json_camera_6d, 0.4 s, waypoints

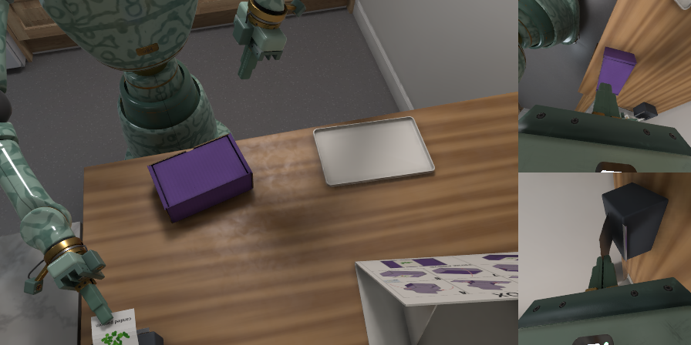R -272 255 729, 63 74 -24, -1 32 95, 0. L -28 -202 822, -30 60 74, 43 78 -45, 0. Base. Camera 876, -2 -51 -86
{"right": {"position": [-0.272, 0.255, 0.729], "rotation": [-0.779, 0.591, -0.210, -0.011, 0.322, 0.947], "gripper": 0.000}, "left": {"position": [-0.028, -0.202, 0.822], "rotation": [0.850, -0.187, 0.493, 0.434, 0.779, -0.453], "gripper": 0.000}, "base": [0.000, 0.000, 0.000]}

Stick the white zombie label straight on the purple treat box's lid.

{"right": {"position": [-0.279, 0.216, 0.714], "rotation": [-0.777, 0.595, -0.207, -0.008, 0.320, 0.947], "gripper": 0.000}, "left": {"position": [-0.029, -0.202, 0.822], "rotation": [0.850, -0.187, 0.492, 0.434, 0.779, -0.454], "gripper": 0.000}, "base": [0.000, 0.000, 0.000]}
